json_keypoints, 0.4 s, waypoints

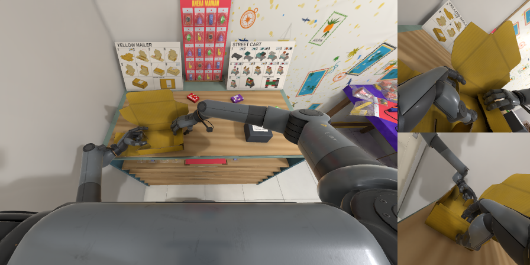R 503 96 58, -3 29 -96, -7 95 29, 38, tips 17 27 123, 27 80 125, 6 82 125, -16 80 121. L 472 286 70, 13 -99 -11, -99 -14 8, 45, tips 20 -5 124, 28 -91 125, 6 -44 73, -13 -41 66. Base. Head 0 58. Camera 114 0 676, 53 0 -85, 0 -100 0
{"right": {"points": [506.6, 61.5, 172.5, 504.8, 68.5, 49.3, 500.6, 123.4, 65.9], "thumb": [17.4, 26.8, 122.8], "index": [26.5, 79.8, 124.8], "middle": [5.6, 81.7, 124.5], "ring": [-15.5, 79.8, 121.2]}, "left": {"points": [456.0, 403.8, 82.5, 439.7, 280.9, 72.6, 504.1, 290.2, 67.0], "thumb": [19.6, -5.3, 123.5], "index": [27.6, -90.6, 124.7], "middle": [5.6, -43.8, 73.3], "ring": [-13.2, -40.7, 65.5]}, "base": [0.0, 0.0, 0.000], "head": [0.001, 1.013]}

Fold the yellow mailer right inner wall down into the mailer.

{"right": {"points": [512.6, 34.3, 152.9, 505.4, 69.2, 36.4, 503.2, 106.7, 55.3], "thumb": [17.1, 26.5, 122.6], "index": [26.2, 72.2, 123.5], "middle": [5.6, 74.8, 124.0], "ring": [-15.5, 78.8, 121.2]}, "left": {"points": [456.4, 403.3, 75.1, 439.2, 280.4, 66.2, 504.3, 289.5, 59.4], "thumb": [16.5, -4.0, 123.3], "index": [27.5, -89.7, 124.9], "middle": [5.6, -43.8, 73.4], "ring": [-13.2, -40.7, 65.6]}, "base": [-0.1, 0.0, 0.000]}
